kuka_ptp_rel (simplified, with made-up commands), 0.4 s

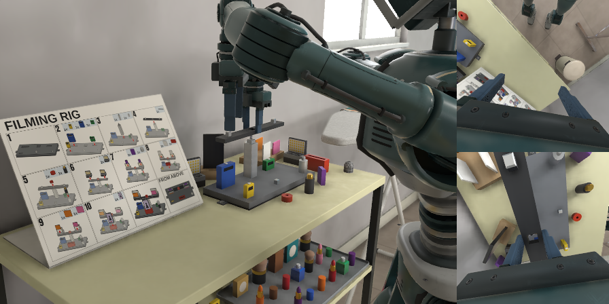R joints 103 80 -101 89 -87 92 132, 421 -501 183, -1 1 -100, -84 54 1, 37. L joints 113 12 -89 88 -67 96 -103, 417 -12 323, 0 0 -100, 0 100 0, 110. Torso joints 486. Base. Camera 296 927 534, 13 -95 -29, -99 -14 1

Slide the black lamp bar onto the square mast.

R: PTP_REL {A1 -0.15, A2 -0.30, A3 -0.04, A4 -0.29, A5 0.03, A6 -0.16, A7 0.00}
R: GRIP(31.1)
L: PTP_REL {A1 -0.05, A2 0.00, A3 -0.03, A4 -0.10, A5 -0.03, A6 0.00, A7 -0.11}
